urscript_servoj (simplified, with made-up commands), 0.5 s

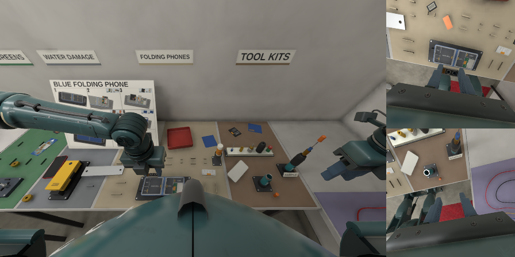R joints 106 103 -96 138 -85 99 35, 256 -380 1031, 0 1 -100, 0 -100 -1, 43. L joints 97 43 -110 134 84 -76 91, 305 136 946, 0 0 -100, 0 -100 0, 37. Torso joints 431. Base. Head 0 46. Camera 110 0 1360, 69 0 -72, 0 -100 0
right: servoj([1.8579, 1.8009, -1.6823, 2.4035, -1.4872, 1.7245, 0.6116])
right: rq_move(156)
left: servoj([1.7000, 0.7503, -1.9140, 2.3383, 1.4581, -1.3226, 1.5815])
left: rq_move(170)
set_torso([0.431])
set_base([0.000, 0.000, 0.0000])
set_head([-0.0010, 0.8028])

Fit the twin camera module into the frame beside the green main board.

right: servoj([1.8581, 1.8009, -1.6819, 2.4044, -1.4871, 1.7251, 0.6125])
left: servoj([1.5557, 0.4897, -2.0075, 2.3378, 0.9796, -1.3660, 1.9717])
left: rq_move(193)
set_head([0.0009, 0.8012])
